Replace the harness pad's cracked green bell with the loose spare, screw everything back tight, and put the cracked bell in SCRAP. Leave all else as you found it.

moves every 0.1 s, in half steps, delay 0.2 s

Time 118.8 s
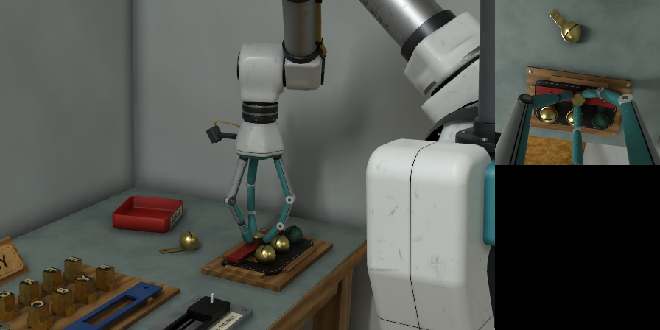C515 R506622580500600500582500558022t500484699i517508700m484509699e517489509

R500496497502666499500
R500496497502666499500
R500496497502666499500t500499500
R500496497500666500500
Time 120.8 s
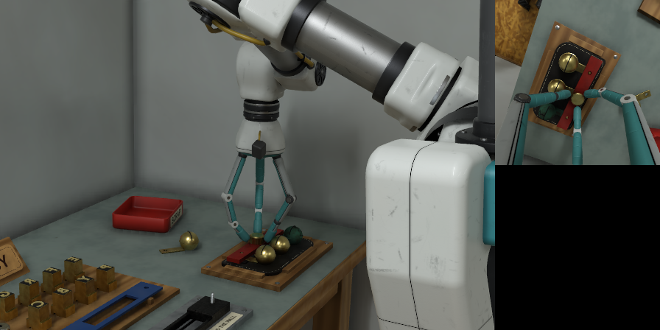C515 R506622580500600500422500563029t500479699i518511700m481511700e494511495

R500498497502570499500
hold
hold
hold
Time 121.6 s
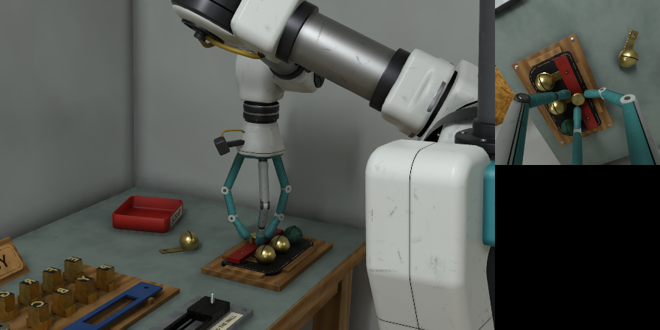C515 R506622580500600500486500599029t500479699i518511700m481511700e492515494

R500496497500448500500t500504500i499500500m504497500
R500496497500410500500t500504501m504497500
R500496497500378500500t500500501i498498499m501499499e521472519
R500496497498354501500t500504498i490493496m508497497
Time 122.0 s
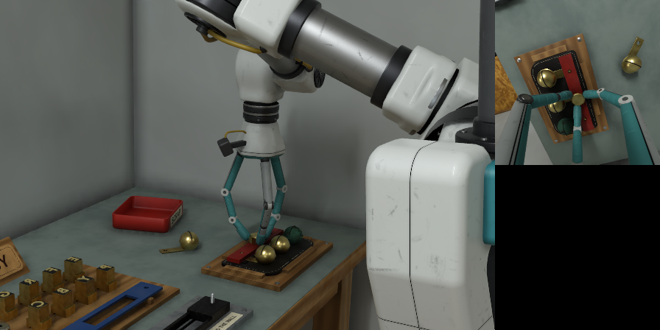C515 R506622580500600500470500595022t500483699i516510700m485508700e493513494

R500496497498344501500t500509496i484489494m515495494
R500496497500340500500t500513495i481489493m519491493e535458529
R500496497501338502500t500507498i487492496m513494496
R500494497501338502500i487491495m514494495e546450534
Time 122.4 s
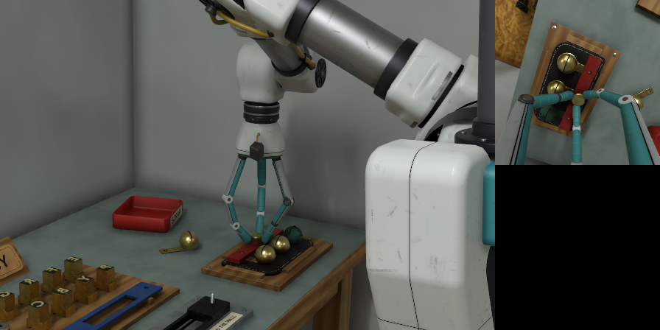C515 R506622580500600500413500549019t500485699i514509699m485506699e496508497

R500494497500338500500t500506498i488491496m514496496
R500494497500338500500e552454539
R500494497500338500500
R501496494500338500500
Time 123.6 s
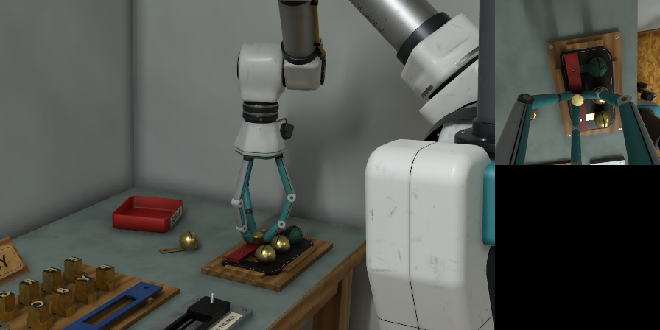C515 R506622580500600500550499413018t500484699i513508699m485505699e515491508

R502496499500338500500e500504507
R502496499501338502500e504502509
R502496499501338502500e505502511
R500496497500338500500e512498514
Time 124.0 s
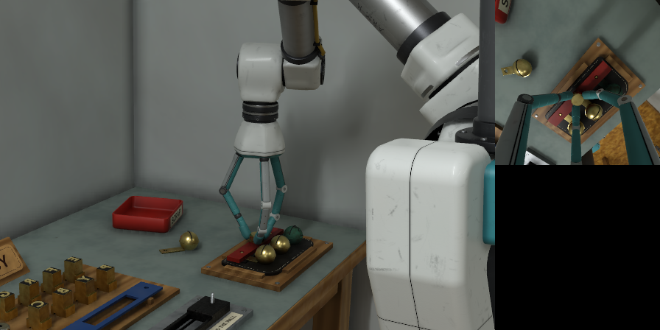C515 R506622580501600500598499482018t500484699i514508699m485505699e515490508

R500496497500346500500e527492525
R500496497500386500500
R502494499500432500500t500506498i488492495m514497495
hold
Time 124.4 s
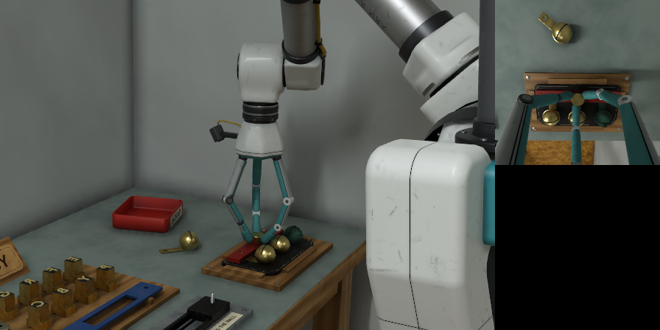C515 R506622580501600500578499562018t500485698i514508699m486505699e517490509

Rt500508498i486492495m515496495
Rt500507499i487494496m513497496
hold
R500496497500502500500t500506499i491495497m510498497
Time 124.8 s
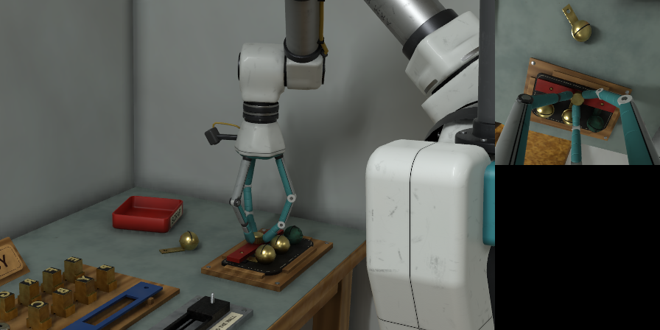C515 R506622580501600500564499577019t500484699i514507699m486505699e520488511

R500496497500512500500t500502499i497498499m503499499
R500496497500530500500t500499499i501500500m499500500
R500494497500570500500i501501500m499501500
R500494497500612500500t500498500i501501500m499501500
R502492496500642500500t500498500i502502500m498501500
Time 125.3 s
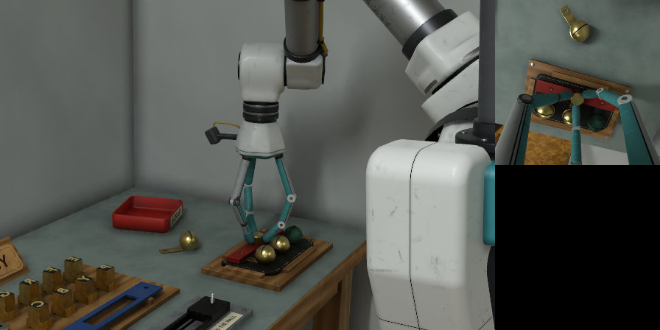C515 R506622580501600500568500573021t500482699i515508700m485506699e519488510

R499492496501658502500t500498500
R499494496500662500500
R499496496502666499500m499502500
R500496497502666499500i501501500
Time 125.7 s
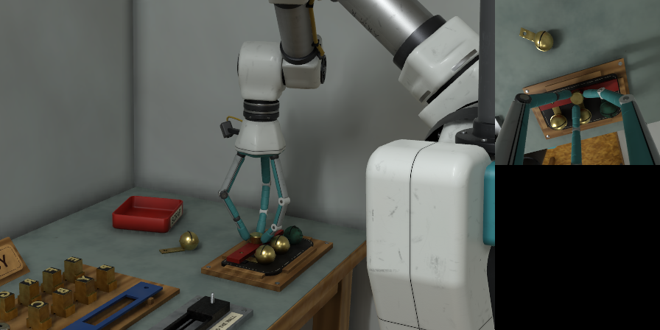C515 R506621580500600500599500516026t500480699i518509700m483507699e511493505

R500498497502666499500m499503500
R500496497500666500500
R499498496500666500500
R499498498500666500500
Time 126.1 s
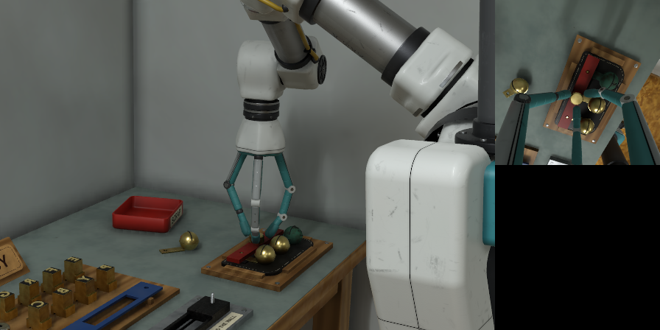C515 R506621580500600500575500433029t500479699i519510700m482509699e501502499

R498498497502666499500e474540491
R499498496502666499500e488522501
R500496497500666500500i501502500
R500496497500666500500e500504507
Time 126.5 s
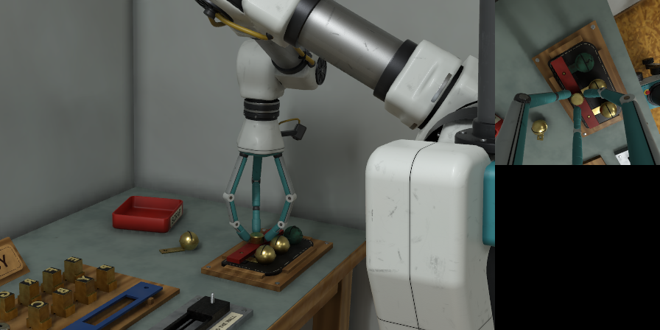C515 R506621580500600500495500400029t500479699i518509699m481510699e495510496

R500498497500666500500e499508508
R500498497500666500500e506494508
R502498496500666500500e499506506
R500496497500666500500i500499500e505496507
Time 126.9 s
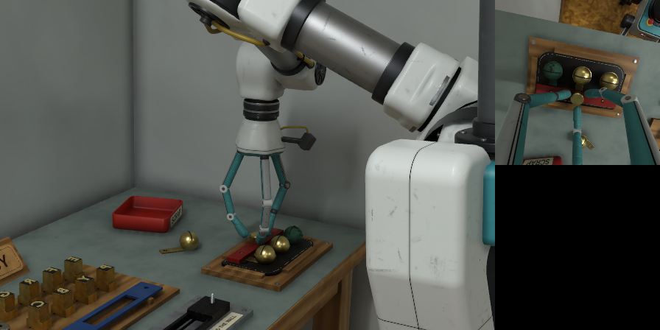C515 R506621580500600500419500441030t500479699i519511699m481510699e494511495

R500498497500666500500e499506506
R500498497500666500500e503500508
R500500497500666500500e499508508
R500500497500666500500
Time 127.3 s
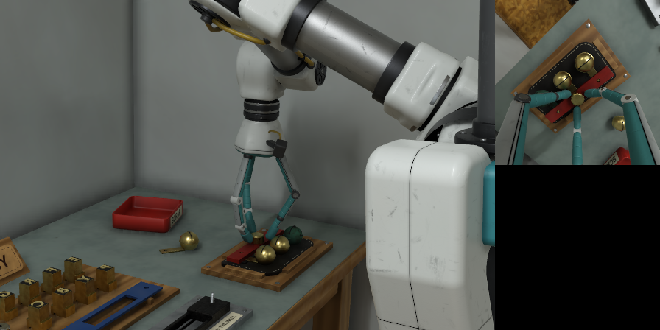C515 R506621580500600500403500525030t500479699i519511699m481510699e495510495

R500502497500658500500e483532497
R500500497500618500500
R499500496500570500500
R500498497
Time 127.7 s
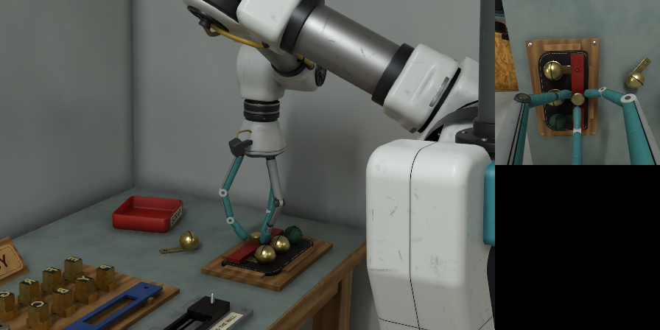C515 R506622580500600500458500591030t500479699i519510699m481510699e493513495

hold
hold
hold
R500496497500498500500t500502500i497499500m503499500
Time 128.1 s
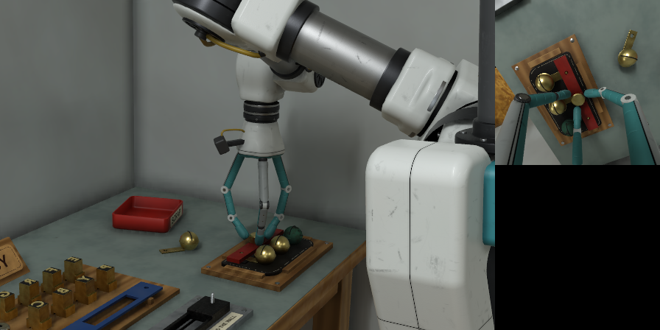C515 R506622580500600500487500599030t500479699i519510699m481510699e492515494

R500496497500492500500t500504500i496498500m505498500
R500496497500472500500i496498500e512484514
R500498497500448500500t500504500i496498500m504498500e525464522
R500498497500410500500t500504501i499500500m501500500e534452528
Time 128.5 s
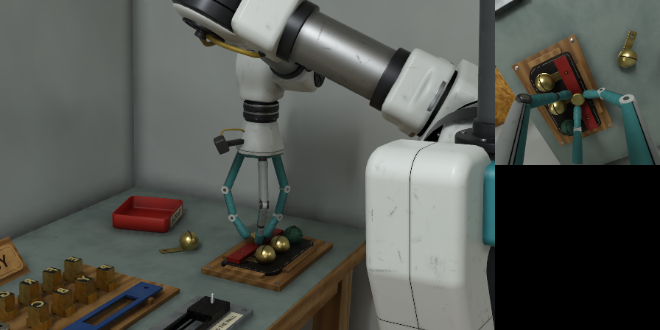C515 R506622580500600500486500599024t500482699i516509700m484509700e492515494

R500498497500378500500t500501500i498498499m502499499
R500496497501354502500t500505498i492493497m509495497e540450528
R500496497501344502500t500510496i485490494m516492494
R500494497501340502500t500511496i485490494m516493494e545452532
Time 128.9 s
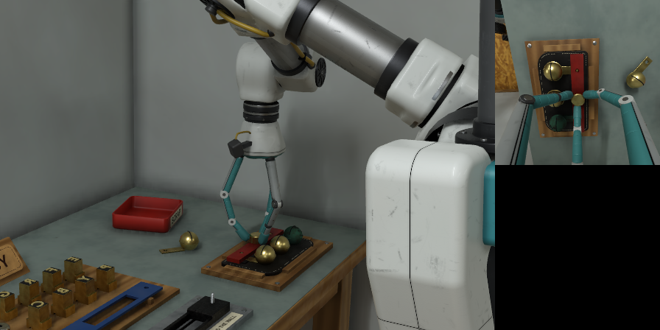C515 R506622580500600500442500581022t500483700i515510700m485508700e496508497

R500494497500338500500t500508497i488492495m513496495
R500494497500336500500m513496496
R500494497500336500500t500507498
R500496497500338500500m513496496
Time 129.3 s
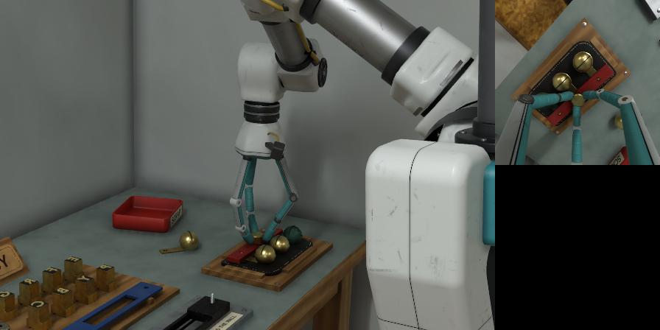C515 R506622580500600500400500509019t500485699i514509699m486507699e503500500

R499496496500338500500
R499496496500338500500e552468539
R499494496500338500500i489490495m515497495e537480528
R502494496500338500500t500509497i487489495m517496495e520492518
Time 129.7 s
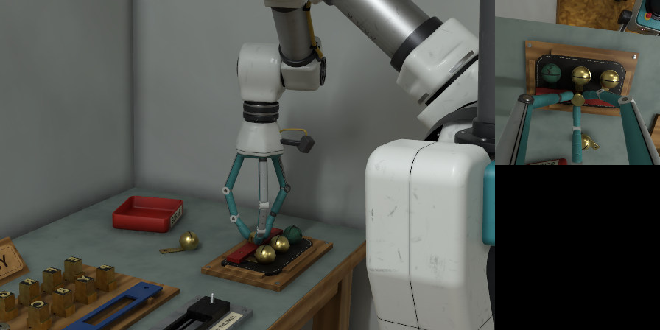C515 R506622580500600500429500430019t500485699i514509699m485507699e510494505

R501494494500336500500t500511496i485488494m519496494e508500511
R501496494500336500500i484489493m519495493e501504509
R502496496500338500500i483489493e497506507
R502496496500338500500m518495494e496506505
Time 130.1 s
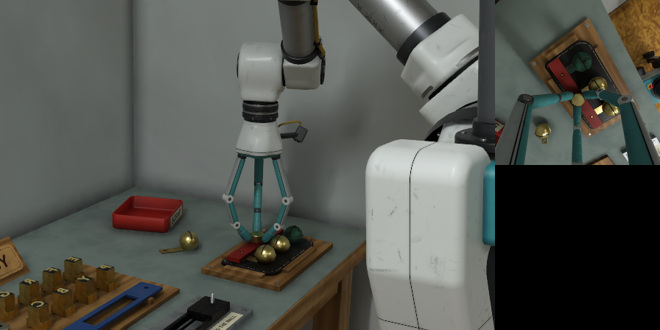C515 R506622580500600500508500400018t500485698i514508699m487507699e515491508

R502496496500338500500e497506507
R502496496500338500500e501506509
R503496498500338500500e505502511
R503496498500338500500e501506509
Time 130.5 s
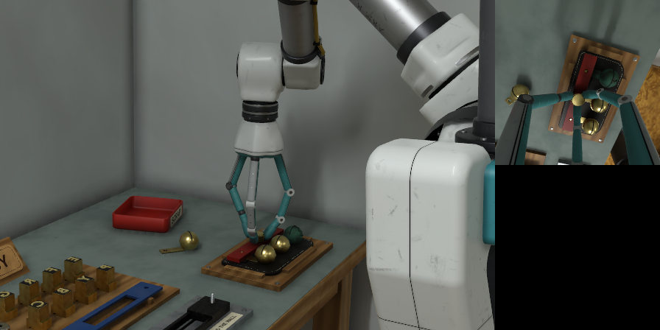C515 R506622580500600500582500442018t500485698i514508699m487507699e515490508

R503496498500336500500e501504509
R502496496500336500500e505502511
R502496499500344500500
R502496499500386500500
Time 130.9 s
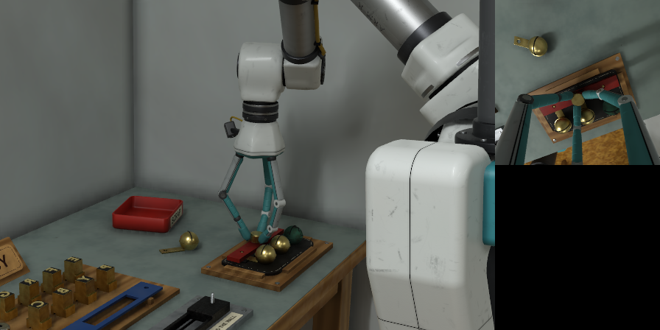C515 R506622580500600500597500525018t500485698i514508699m487507699e516490508

Rt500507498i488492495m513499496
R500494497500472500500
Rt500509497i486491494m515498495
Rt500510497i484491494m516497495
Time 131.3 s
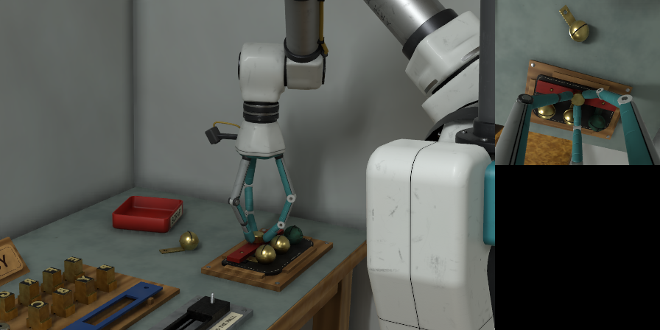C515 R506622580500600500566500575019t500484698i515508699m487507699e520488510

Rt500512497i482490493m518495494
R500496497500502500500t500507498i488493496m511497496
R502496499500512500500t500502499i496497499m504499499
R502496499500530500500t500499500i501500500m499500500
R502494499500570500500t500499500m499501500e460526482
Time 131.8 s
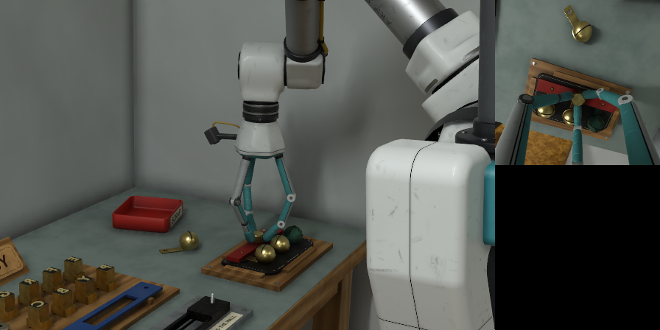C515 R506622580500600500565500576018t500485699i515508699m487508699e520488511

R500494497500610500500t500499500i501502500m499501500
R500492497500642500500t500498500i501502500m498501500
R499492496502658499500i501502500m498501500
R500494497502664499500t500499499
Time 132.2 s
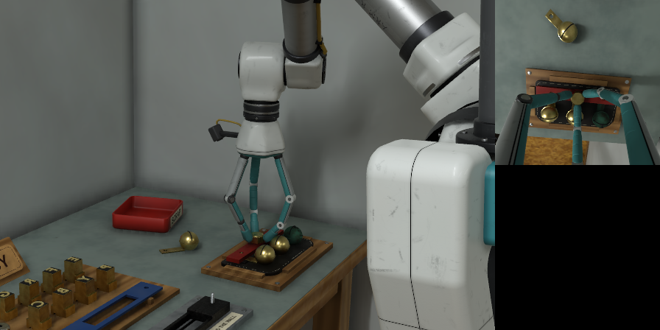C515 R506622580500600500584500554023t500482699i517508700m485509699e515490508

R500496497502664499500i501500500
R499498498500664500500
R499498498500666500500m499501500
R500496497500666500500t500500501m498501500
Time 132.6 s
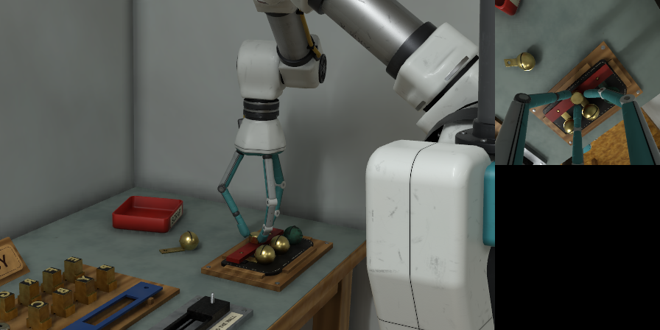C515 R506621580500600500596499472027t500480698i518510700m484509700e505498501

R500496497502666499500t500499501i500501500e461552483
R500496497502666499500t500499501
R500498497502666499500e475540493
R500498497500666500500e488522501
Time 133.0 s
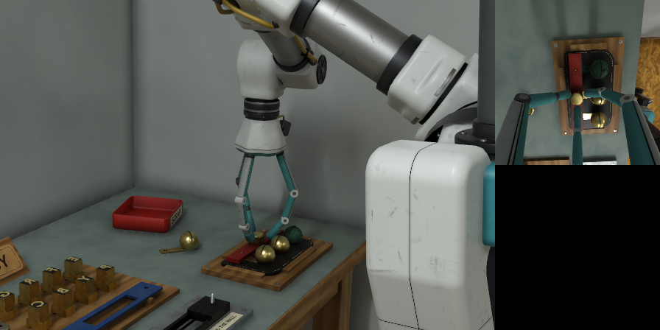C515 R506621580500600499539499408028t500480699i518510700m482510700e498506497

R500498497500666500500e495512503
R500496497500666500500e502502510
R500498497500666500500e496510505
R500498497500666500500e502502510
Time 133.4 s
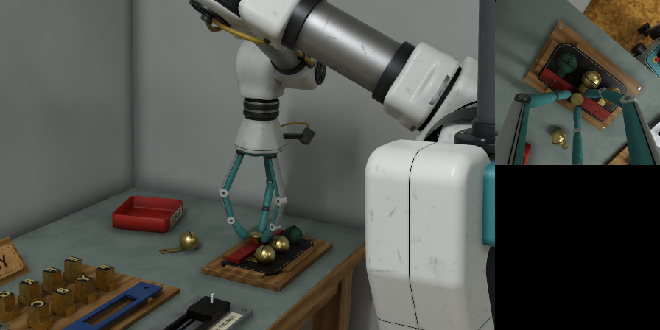C515 R506621580500600500453500412029t500479699i518511700m482510700e495510495

R500498497500666500500e496510505
R502496499500666500500e504498509
R500496497500666500500e497510507
R500498497500666500500e503500508
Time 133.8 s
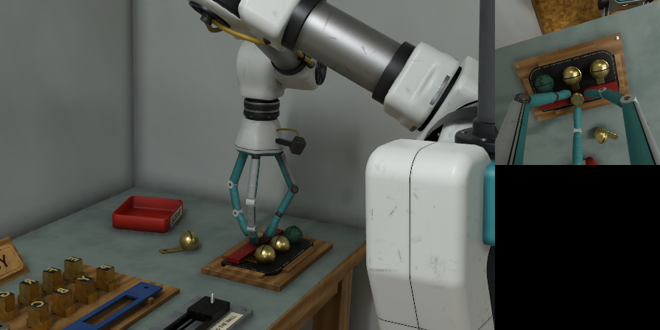C515 R506621580500600500402500481029t500479699i518511700m482510700e494511495

R500500497500666500500e497510507
R500502497500668500500e491522504
R500502497500660500500
R500500497500618500500
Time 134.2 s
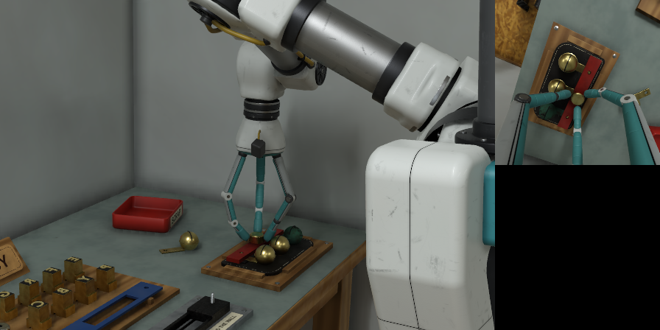C515 R506621580500600500424500564029t500479699i518511700m482510700e494511495

R499498498500568500500e495516506
hold
hold
R500498497
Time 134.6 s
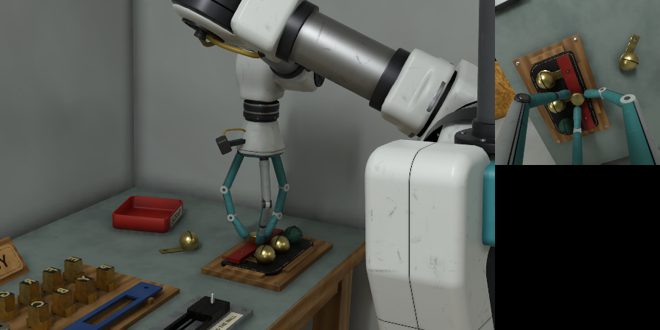C515 R506622580500600500483500599029t500479699i518511700m482510700e492515494

hold
Rt500502500i497498500m503499500
R500496497500498500500t500504500i495497500m505497500
R500496497500492500500t500504500
R500496497500474500500t500504500i495497500m504497500e508490511
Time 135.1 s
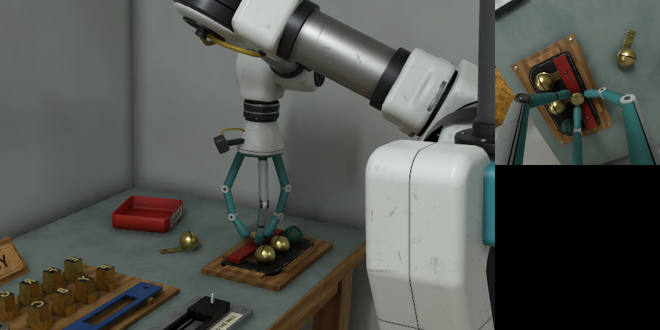C515 R506622580500600500487500599028t500480699i518510700m482510700e492514494

R500498497500448500500t500501500i497498499m502499499e524466520
R500498497500410500500t500506498i491494497m509496497e534452528
R500498497500378500500t500511496i485490494m515493494
R500496497500354500500t500514495i482488492m518491493e537454528
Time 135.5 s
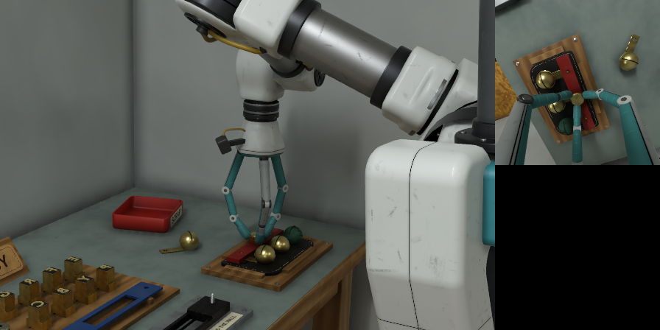C515 R506622580500600500476500597021t500482700i514509700m485508700e493513495

R500496497500344500500
R500494497501340502500t500512496m518493494e545452532
R500494497501338502500
R502494496500338500500i484487492e542462532
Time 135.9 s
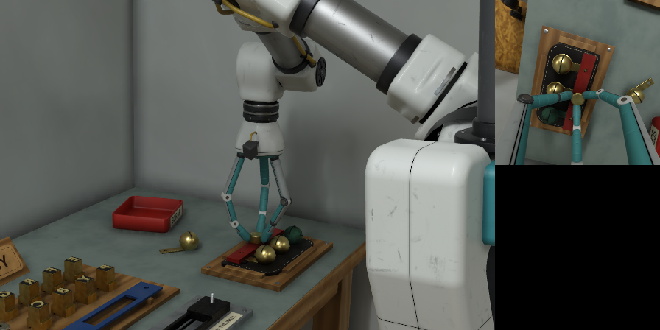C515 R506622580500600500419500559018t500484699i513509700m487506699e499505498

R502494496500336500500
R500494497500336500500
R502496496500338500500
R502494496500338500500m518494493
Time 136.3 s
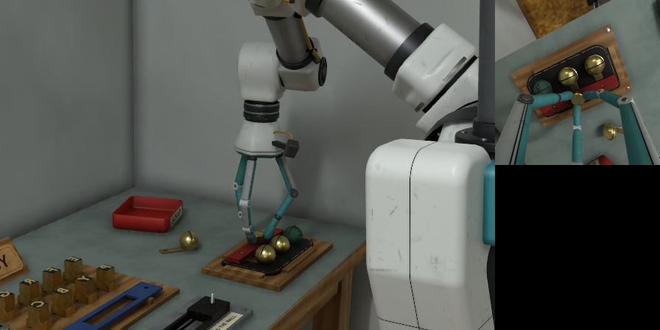C515 R506622580500600500403500477018t500484699i514509700m487507699e506497502

R502494496500338500500e538480530
R502496496500338500500i484486492e520492518
R502496496500338500500e504502509
R502496499500338500500e500504507
